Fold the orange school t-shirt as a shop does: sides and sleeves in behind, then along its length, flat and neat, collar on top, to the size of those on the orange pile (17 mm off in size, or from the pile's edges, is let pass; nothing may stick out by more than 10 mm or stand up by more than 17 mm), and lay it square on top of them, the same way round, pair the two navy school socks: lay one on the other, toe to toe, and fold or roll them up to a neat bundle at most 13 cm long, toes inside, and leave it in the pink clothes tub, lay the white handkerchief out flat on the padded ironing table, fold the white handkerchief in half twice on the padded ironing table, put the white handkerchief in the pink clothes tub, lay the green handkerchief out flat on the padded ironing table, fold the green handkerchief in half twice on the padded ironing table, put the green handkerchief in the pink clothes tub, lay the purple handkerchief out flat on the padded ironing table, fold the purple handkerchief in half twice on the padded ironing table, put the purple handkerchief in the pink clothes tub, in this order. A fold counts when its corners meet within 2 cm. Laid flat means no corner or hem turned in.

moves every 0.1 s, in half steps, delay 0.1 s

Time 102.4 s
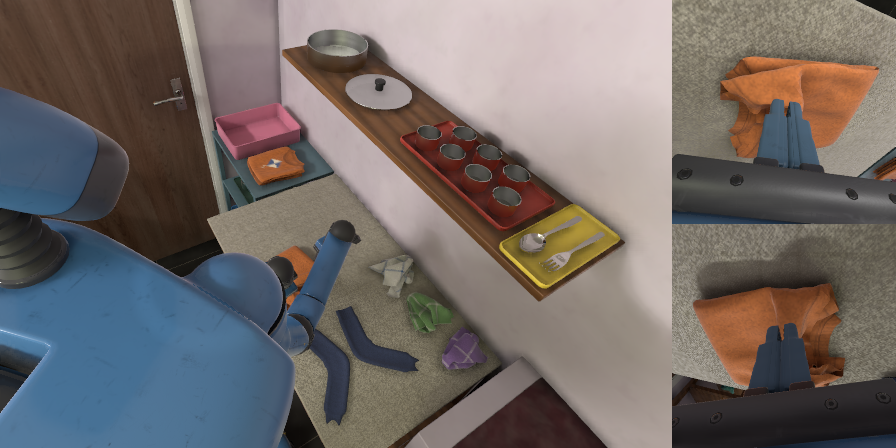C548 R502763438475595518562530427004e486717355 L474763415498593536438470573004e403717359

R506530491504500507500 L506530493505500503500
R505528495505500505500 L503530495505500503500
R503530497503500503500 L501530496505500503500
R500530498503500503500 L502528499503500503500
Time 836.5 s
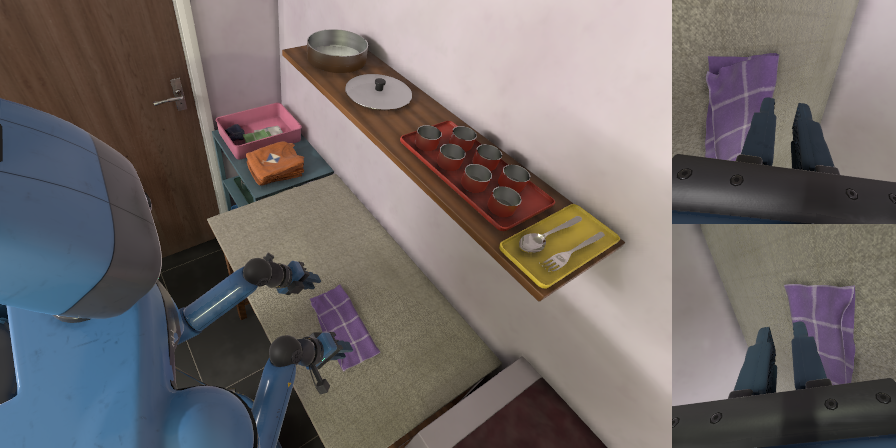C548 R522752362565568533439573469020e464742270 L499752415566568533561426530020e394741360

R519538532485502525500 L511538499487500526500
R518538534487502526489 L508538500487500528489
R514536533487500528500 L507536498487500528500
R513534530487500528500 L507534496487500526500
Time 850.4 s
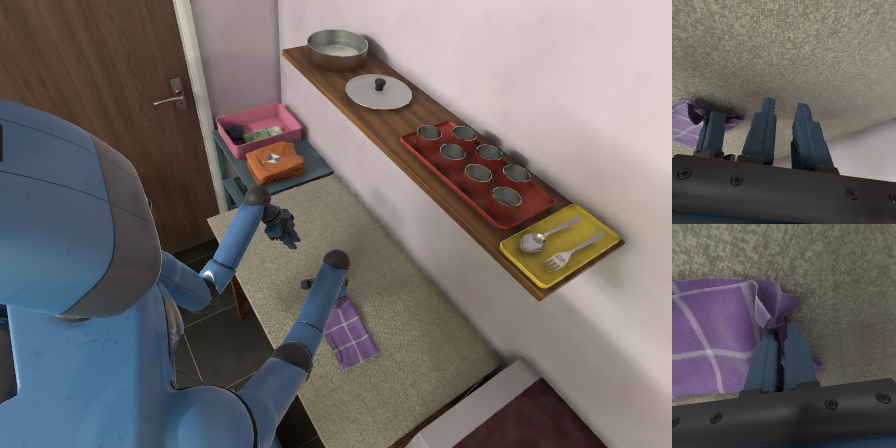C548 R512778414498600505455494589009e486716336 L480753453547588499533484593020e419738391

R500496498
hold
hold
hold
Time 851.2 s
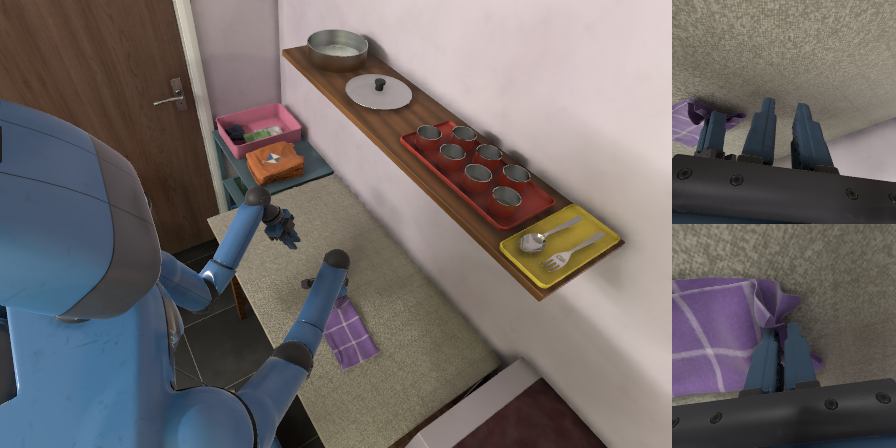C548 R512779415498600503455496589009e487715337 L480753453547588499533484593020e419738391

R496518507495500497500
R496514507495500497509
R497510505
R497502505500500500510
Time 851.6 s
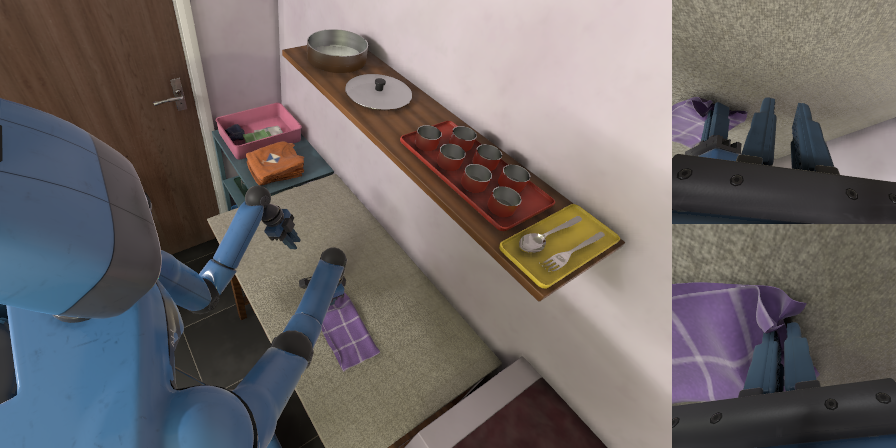C548 R511782417501600499455501589009e486711341 L480753453547588499533484593020e419738391

R497500505500500500507
R497500505500500500507
R497500505
R497498505
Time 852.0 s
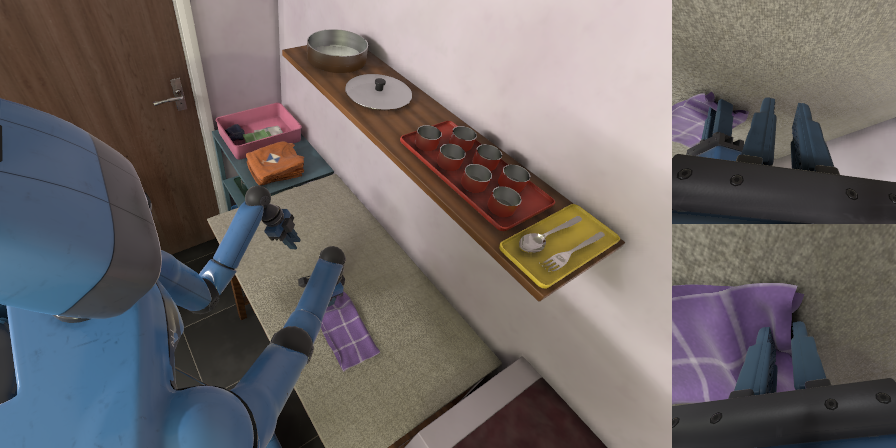C548 R510783418501600499455501589020e486709343 L480753453547588499533484593020e419738391

hold
hold
R500500500
hold
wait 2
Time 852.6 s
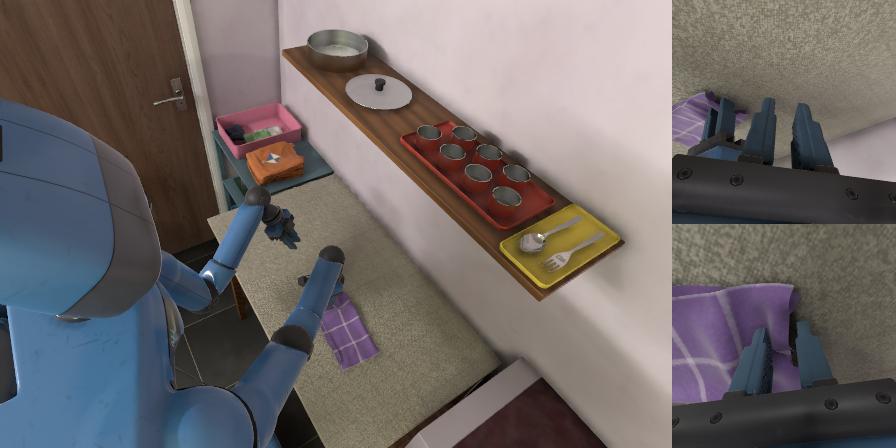C548 R510783418500600499455501589027e486708344 L480753453547588499533484593020e419738391

R500500498500500500496
R501500496500500500492
R501500496
R501500496500500500489
R503500497
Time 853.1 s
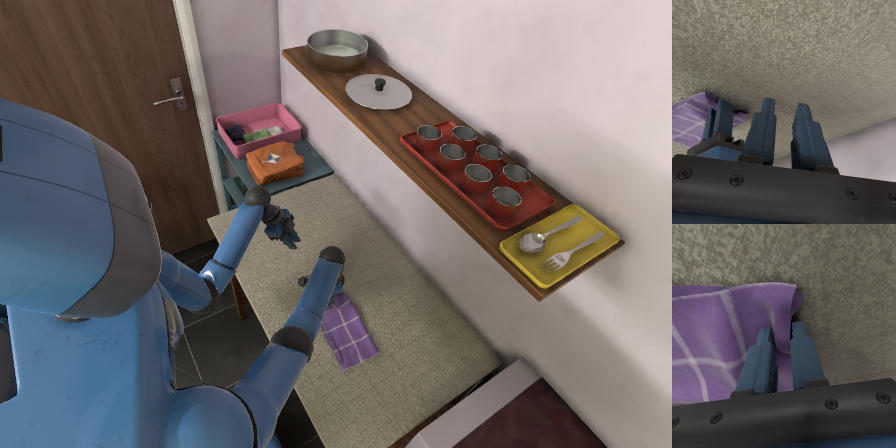C548 R510783418500600499455501589015e486709343 L480753453547588499533484593020e419738391

R503500497500500500496
R501500496
R501500496500500500497
R501500496
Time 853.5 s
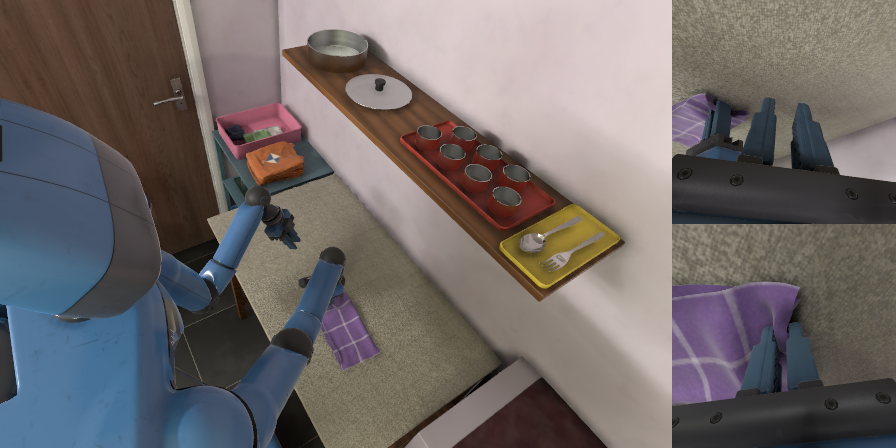C548 R510783417500600499455501589012e486710343 L480753453547588499533484593020e419738391

R501500496500500500495
R503500497
R503500495
R501500494
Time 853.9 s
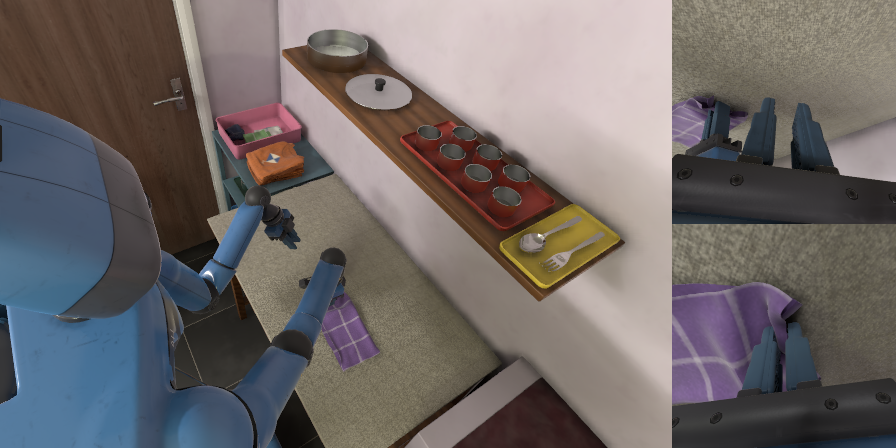C548 R511783416500600499455501589011e486711342 L480753453547588499533484593020e419738391

R501500496
hold
R500498498
R501488496503500503500
R504476493507500504500
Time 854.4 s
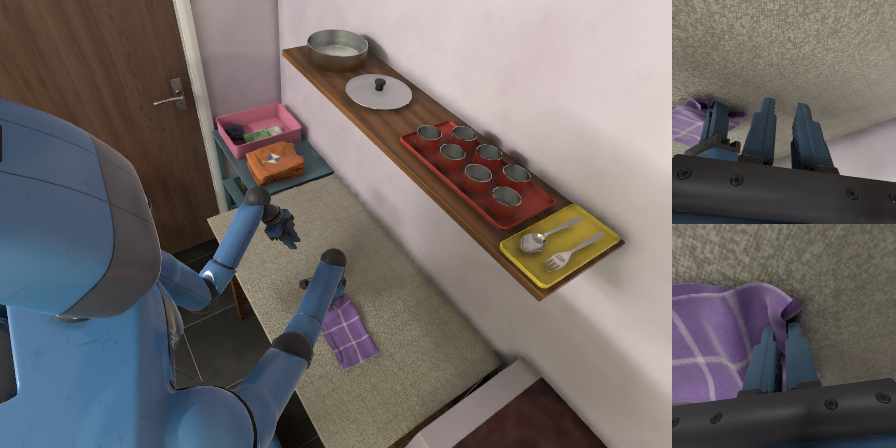C548 R511783416500600499455501589011e486712341 L480753453547588499533484593020e419738391

R504470491509500504500
R502474492509500504500
R501484496
hold
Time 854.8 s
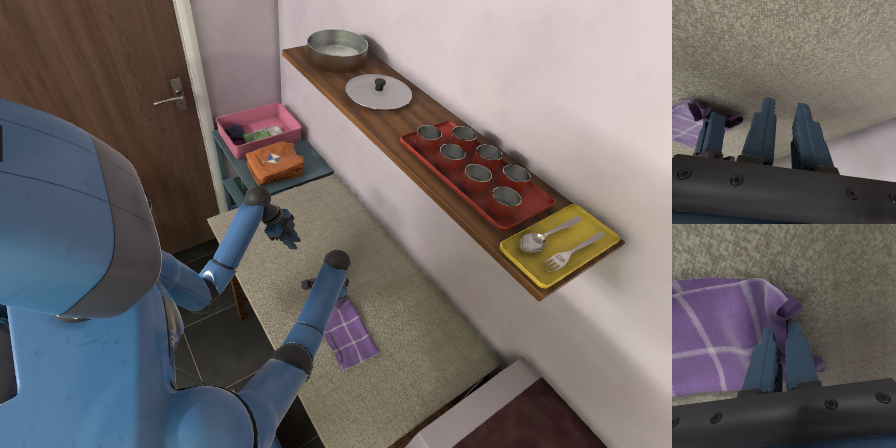C548 R512777414497600506455494589011e486717335 L480753453547588499533484593020e419738391

hold
hold
hold
R502490492505500503500
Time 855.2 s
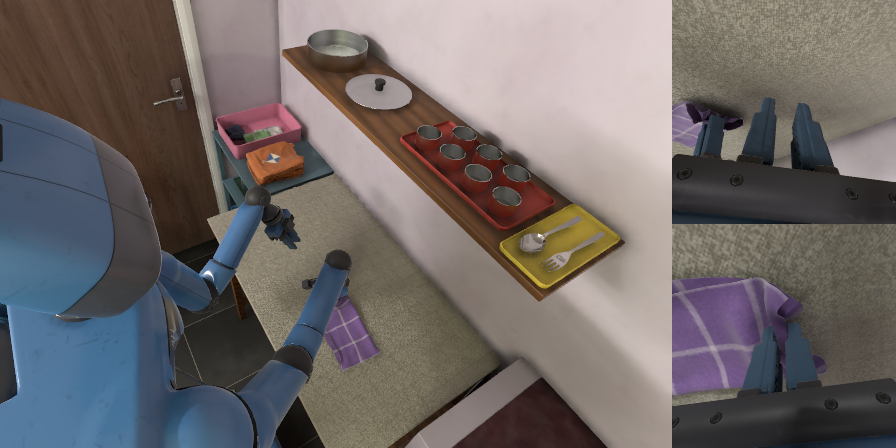C548 R512776414497600506455493589011e487717335 L480753453547588499533484593020e419738391

R506478483511500505500
R507476481511500505500
R507476481509500506500
R509476482511500507500
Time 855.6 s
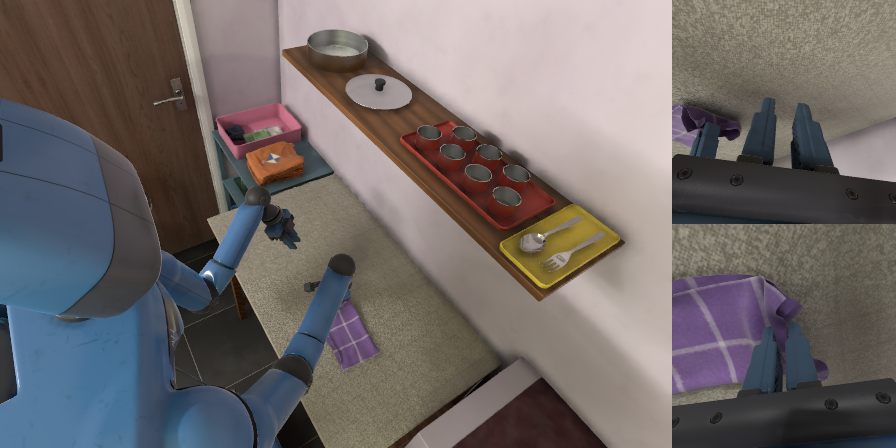C548 R513773411494599512455487588011e487721330 L480753453547588499533484593020e419738391

R509478482511500505500
R510482478511500505500
R511484474513500507500
R514486470513500507500
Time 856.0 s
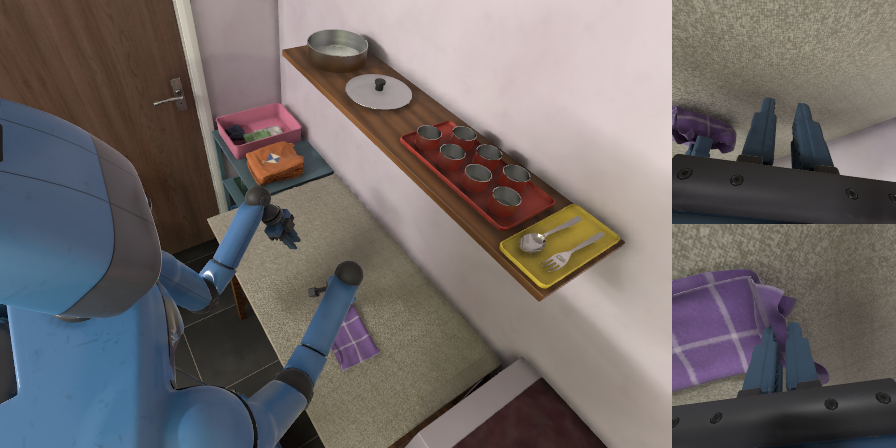C548 R515768407490597520456477587011e488726324 L480753453547588499533484593020e419738391

R514488470513500507500
R514488470513500507500
R511488472513500505500
R506492483507500504500
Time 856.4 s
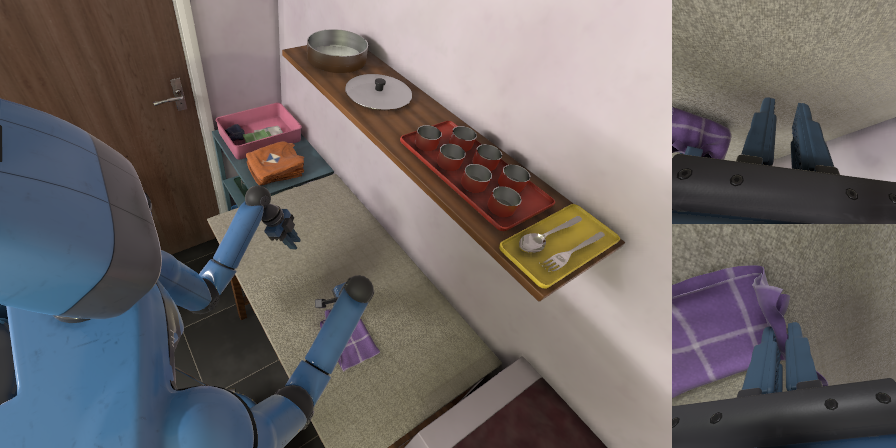C548 R518765399484594532458465584011e488731314 L480753453547588499533484593020e419738391

hold
hold
hold
hold
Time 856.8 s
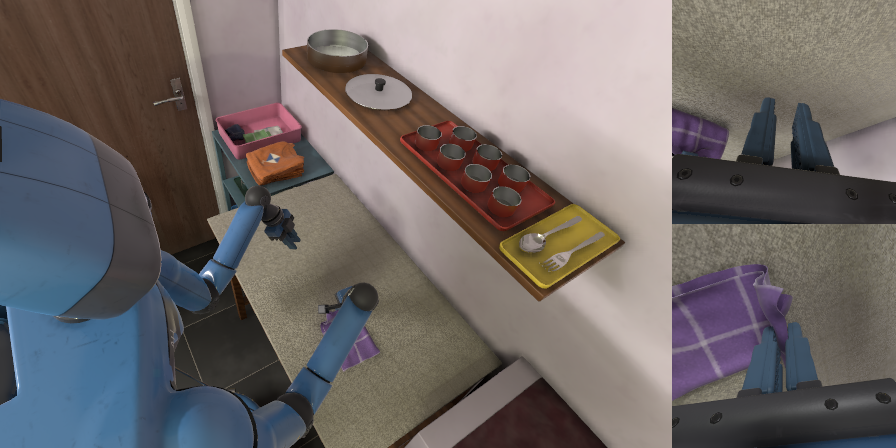C548 R519764398483593533458462583011e488731313 L480753453547588499533484593020e419738391

hold
hold
hold
R506502485507500504500
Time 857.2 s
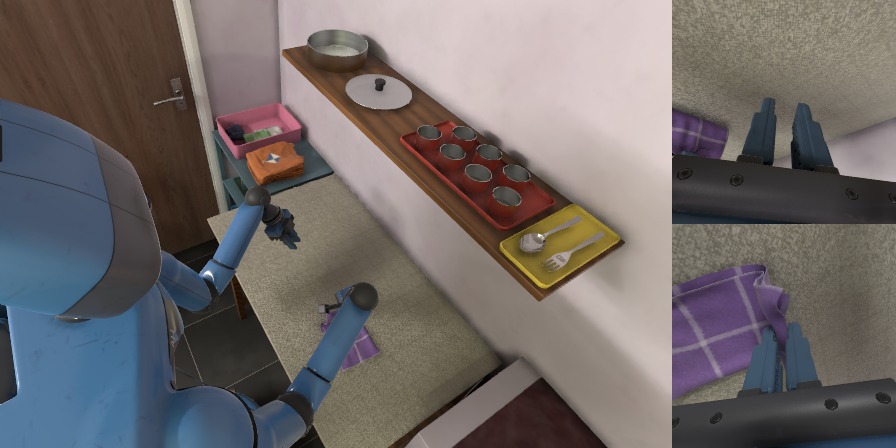C548 R519764398483593533458463583011e488731313 L480753453547588499533484593020e419738391

R511506472513500505500
R515506467515500506500
R515506467515500508500
R514508469515500508500
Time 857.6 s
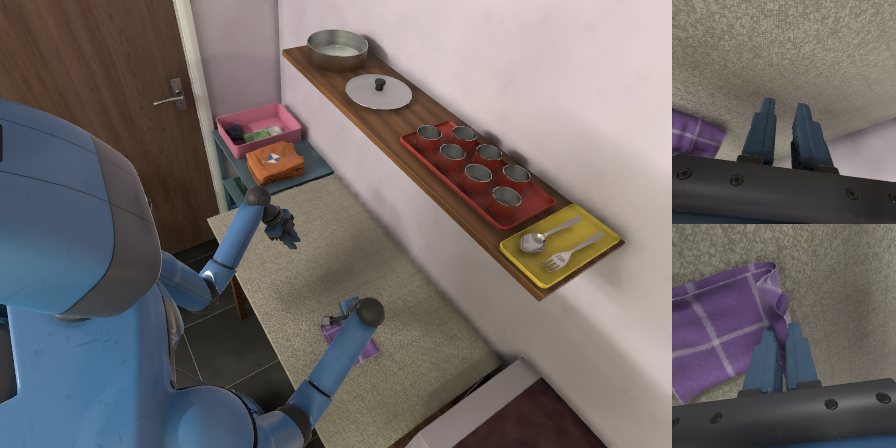C548 R522765392479588542460453579011e488734307 L480753453547588499533484593020e419738391

R514508470515500508500
R513510474513500507500
R510514478513500507500
R509514480513502505500
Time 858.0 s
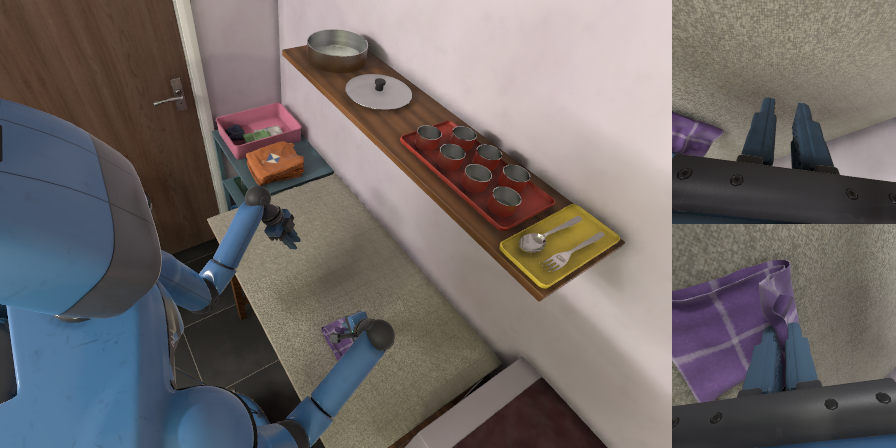C548 R525767386474582551463443573011e487736300 L480753453547588499533484593020e419738391

R508514477511502505500
R510514478511500505500
R509516480513500507500
R508514484511500505500
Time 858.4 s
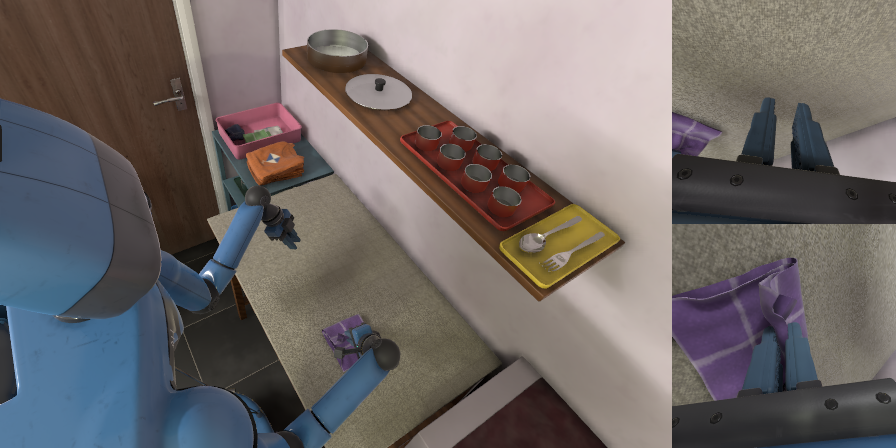C548 R527771381471576558466435568011e485738295 L480753453547588499533484593020e419738391

R506514485509500504500
R503514486507500504500
R505514489507500504500
R504508493
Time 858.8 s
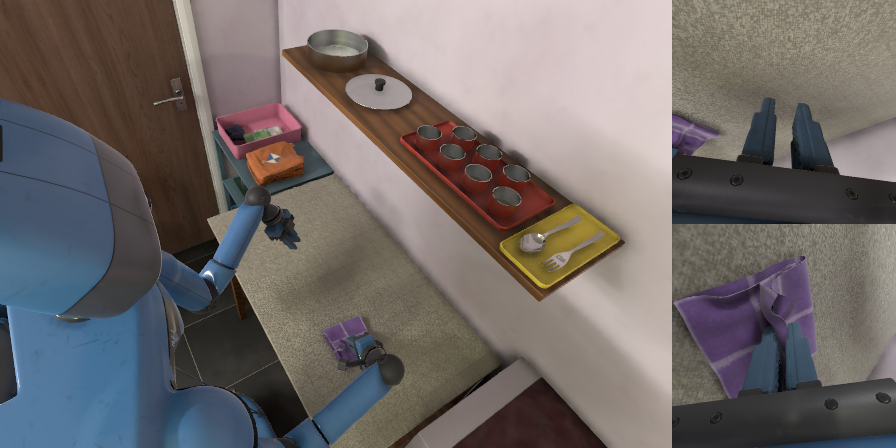C548 R528774378468570564469428562011e484739291 L480753453547588499533484593020e419738391

hold
hold
hold
R502500490502500500500
R505504481506500501500
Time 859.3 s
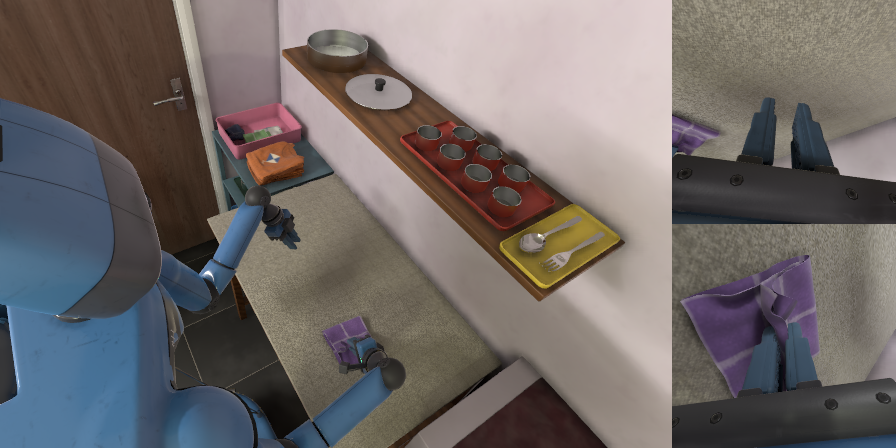C548 R528775378468569564469428562011e484739291 L480753453547588499533484593020e419738391

R506506477507500504500
R503506478505500503500
R504504483505500503500
R505504487505500503500
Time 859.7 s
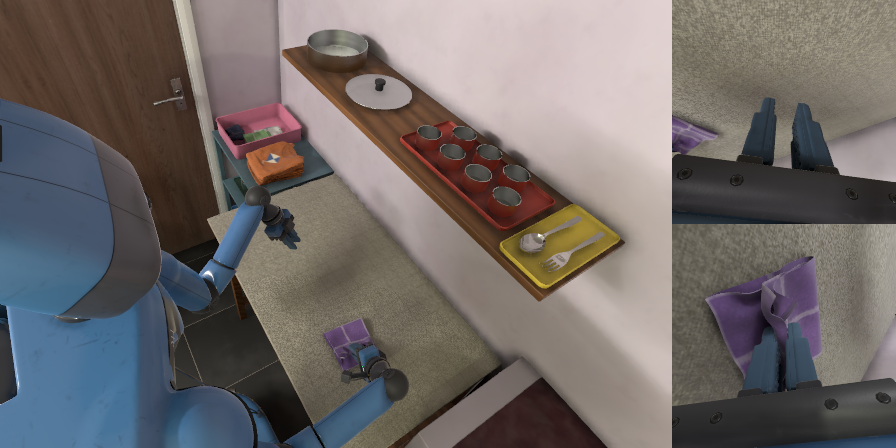C548 R530776373466566567471425559011e483740288 L480753453547588499533484593020e419738391

R505506489506500501500
R503506488506500501510
hold
R501500496501500502511
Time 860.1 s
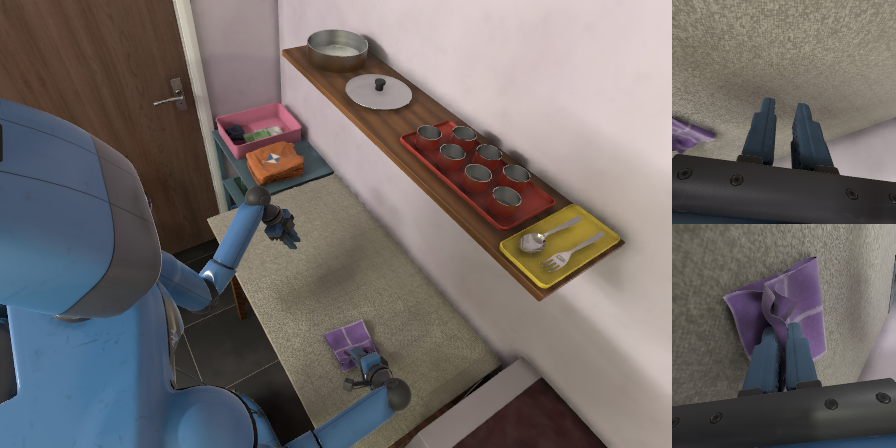C548 R531777370465562570472422555011e483740287 L480753453547588499533484593020e419738391

R501498496
R501496496500500500511
R504490491
R508486484
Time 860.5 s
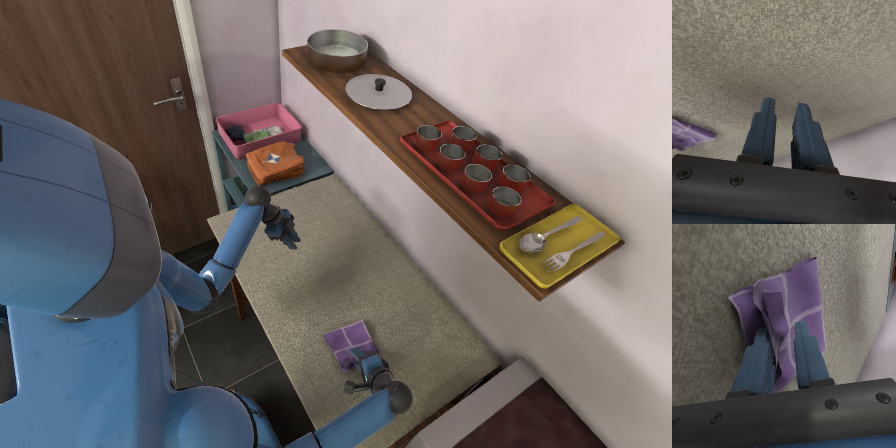C548 R531777369464561571473421555023e483740287 L480753453547588499533484593020e419738391

R509484480
R509482480500500500503
R509482482
R508484484
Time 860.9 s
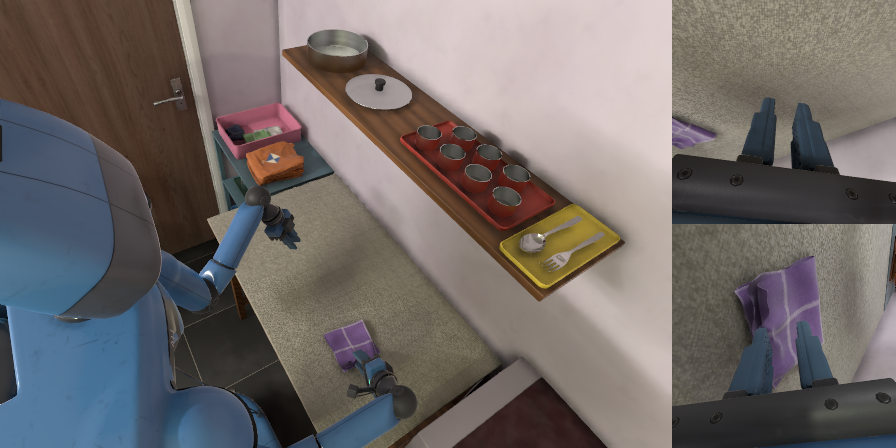C548 R533773365465561571473421555026e483740286 L480753453547588499533484593020e419738391

R505490489
hold
hold
hold
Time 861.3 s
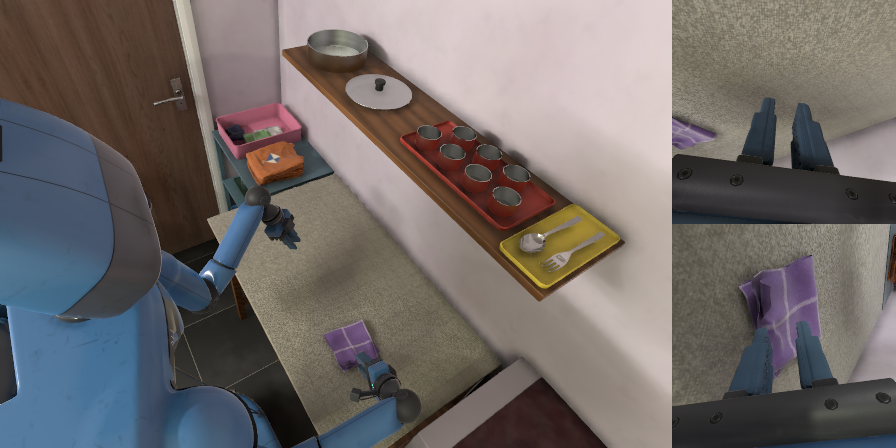C548 R534771363465561571473421555026e484740285 L480753453547588499533484593020e419738391

R501498511489500493493
R502494523477502484487
R501492527474502481500
R502494525473502483482
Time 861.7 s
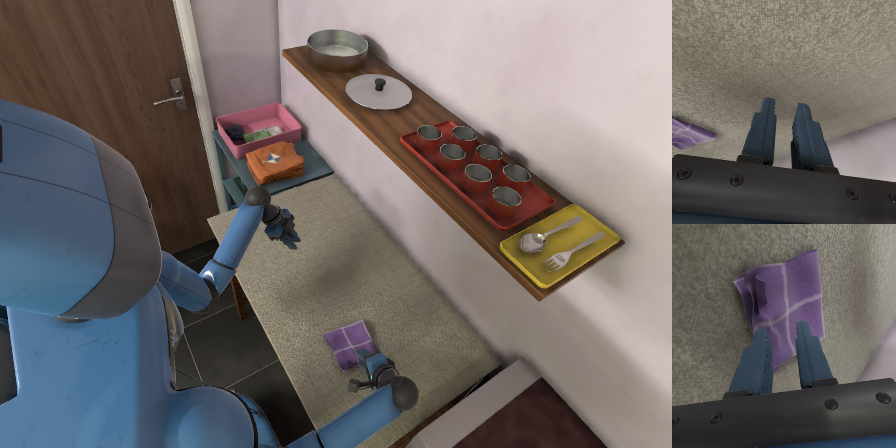C548 R534771366470571564468430563026e484740287 L480753453547588499533484593020e419738391

R504494526473502485500
R504492524475502483489
R504492524475500483500
R502496523473500483500
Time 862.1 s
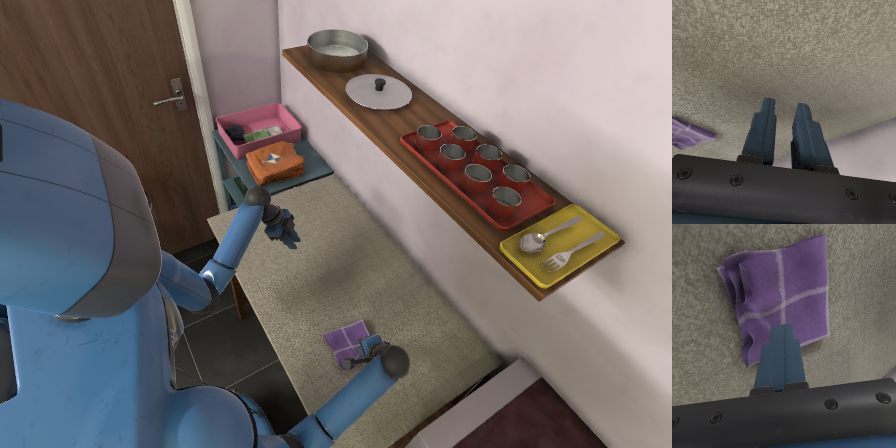C548 R535769372481586548461448576000e486738293 L480753453547588499533484593020e419738391

R504504526473502485500
R506514526471502484500
R508518527469500484500
R508518527469500484500
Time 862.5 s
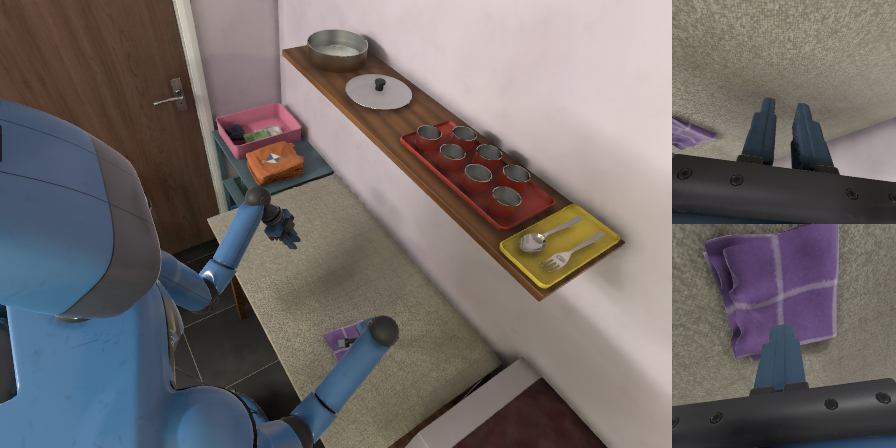C548 R536771377493596528456472585000e489735302 L480753453547588499533484593020e419738391

R508518525470502486500
R507518522472502487500
R505524512482500489500
R505532495495500497500
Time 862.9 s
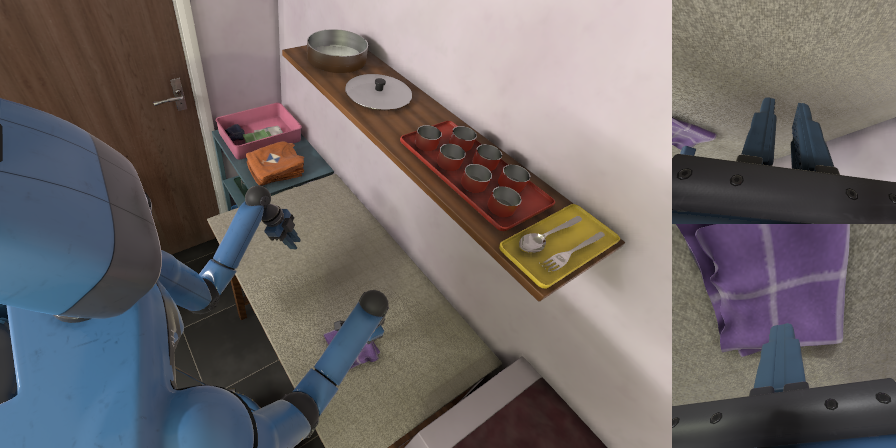C548 R538775383503600507455495589000e491730313 L480753453547588499533484593020e419738391

R510524476
R518512463
R520508460
R518508461
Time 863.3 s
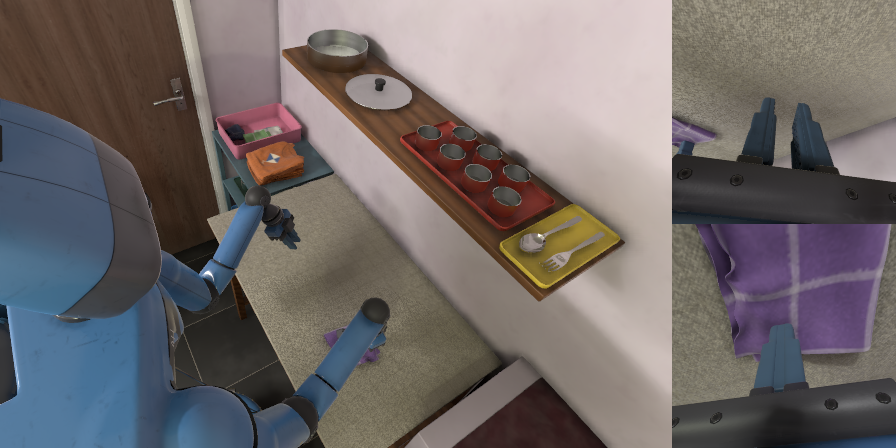C548 R541780377503600506455496589000e491731311 L480753453547588499533484593020e419738391

R510504476
R504502491
R502488500
R500476502
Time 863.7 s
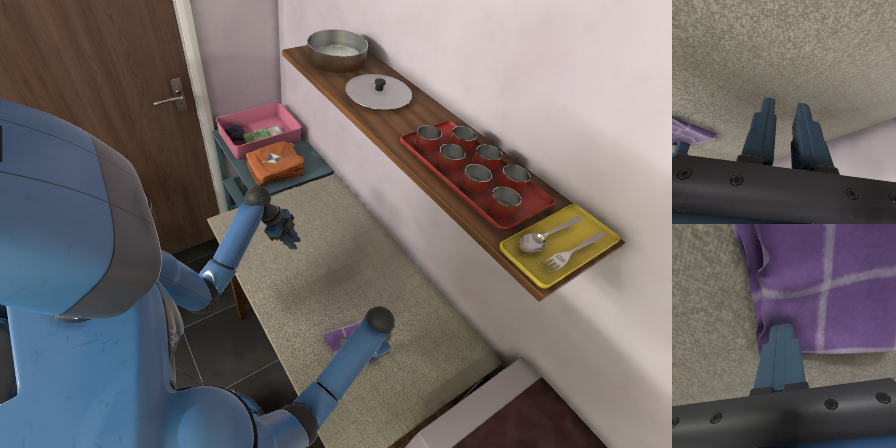C548 R543780373503600506455496589000e491733308 L480753453547588499533484593020e419738391

R498470501
R496472501
R478482505
R459492508
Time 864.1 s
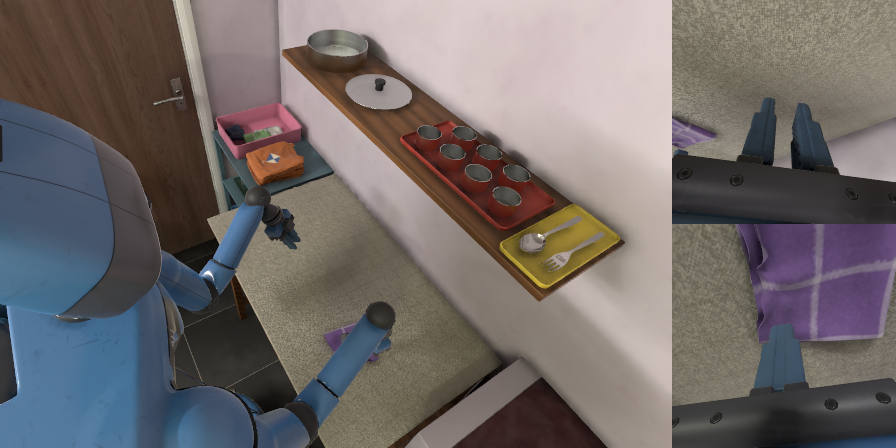C548 R542775373504600506455496589000e491732309 L480753453547588499533484593020e419738391

R450498510
R450498510
R450498510
R454502509
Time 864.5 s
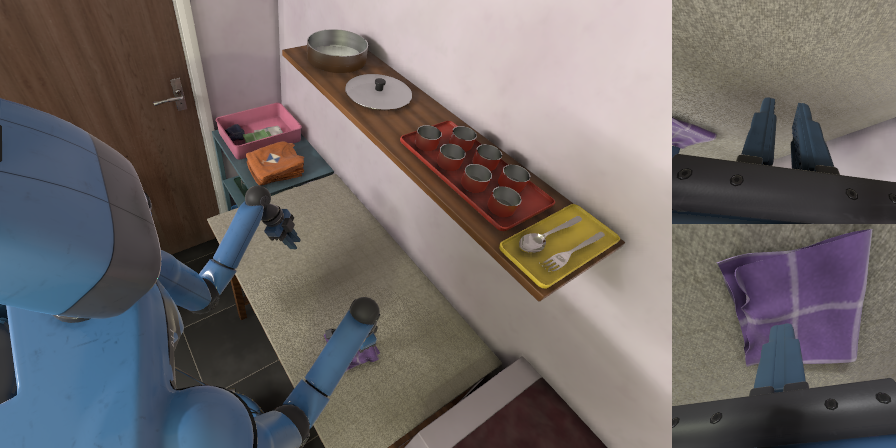C548 R531774375504600506455496589000e487734307 L480753453547588499533484593020e419738391

R473520501
R496536493
R512528478
R519512466
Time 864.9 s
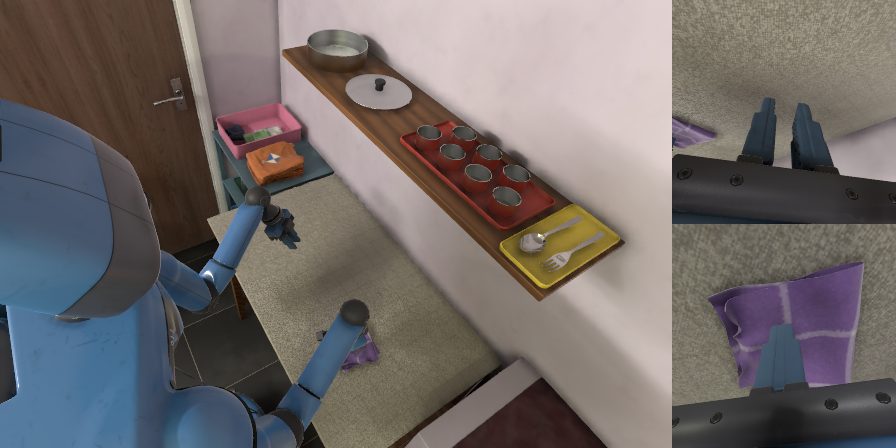C548 R527779375504600506455497589000e483736306 L480753453547588499533484593020e419738391

R519506459
R518506463
R513506474
hold
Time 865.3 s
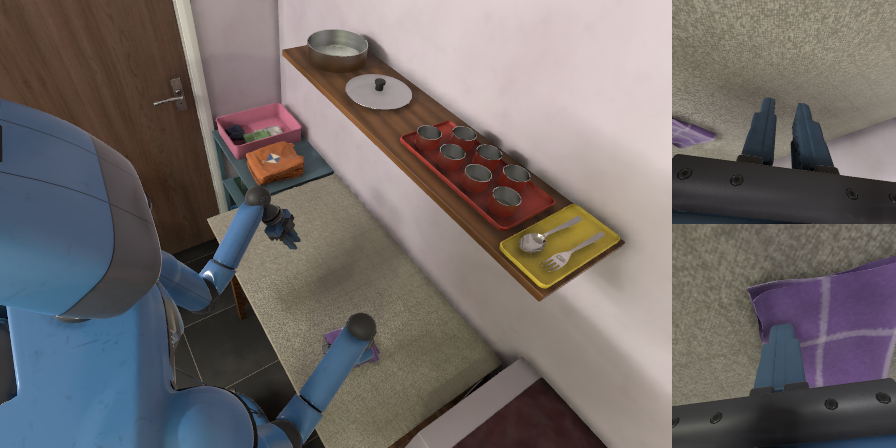C548 R531781367503600506455496589000e483737300 L480753453547588499533484593020e419738391

R500488498
R500474500
R500468502
R495468503
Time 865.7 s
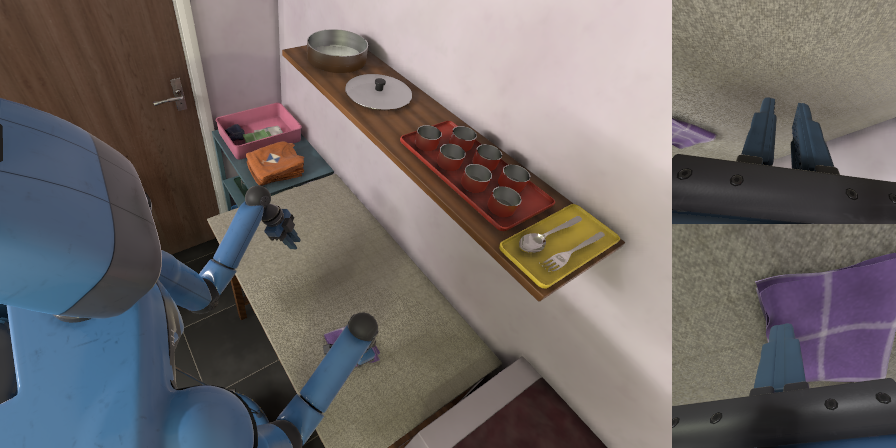C548 R532778366504600506455496589000e483737300 L480753453547588499533484593020e419738391

R483480508
R469496515
R463502517
R463502517
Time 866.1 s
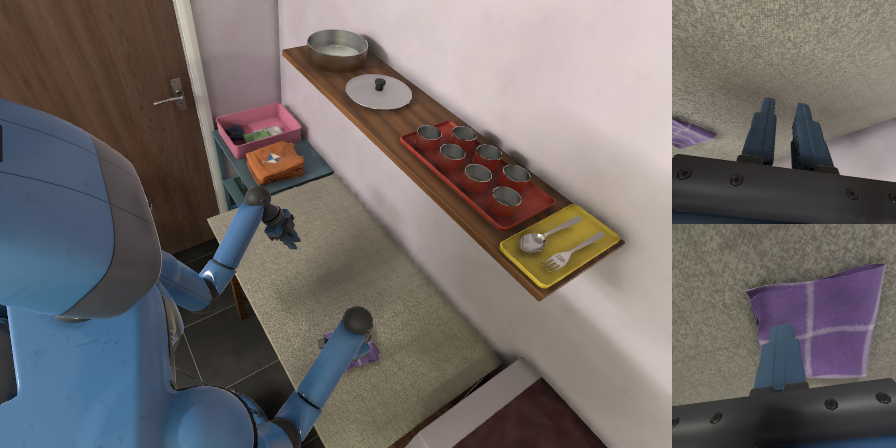C548 R526774369504600506455496589000e482737301 L480753453547588499533484593020e419738391

R463500515
R466504514
R480520505
R498532493
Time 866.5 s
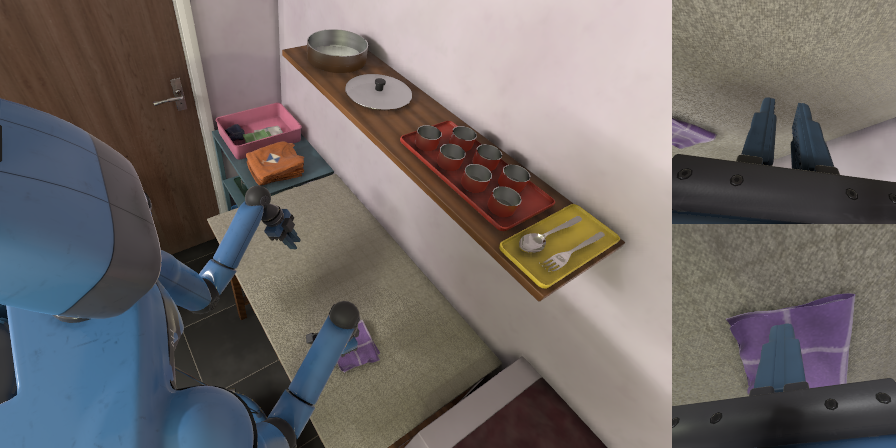C548 R519775372504600506455496589000e480738301 L480753453547588499533484593020e419738391

R512526478
R519512466
R519506459
R516506461
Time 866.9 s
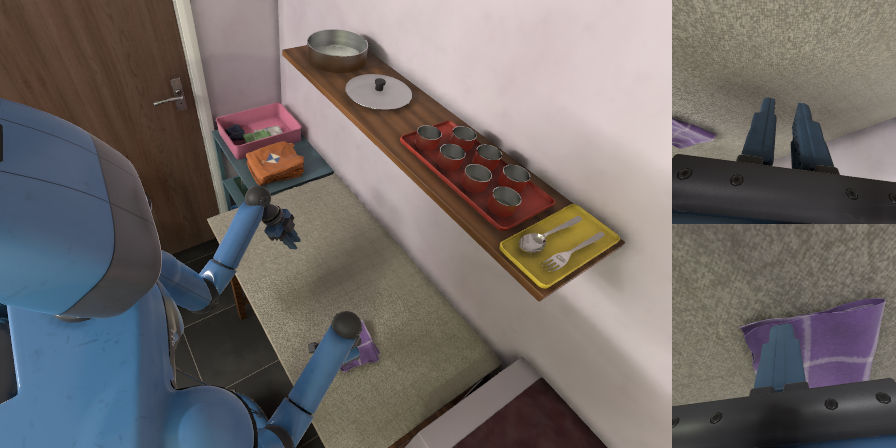C548 R522781365503600506455496589000e478739296 L481753453547588499533484593020e419738391

R512506476
R506504491
R502490499
R500474500
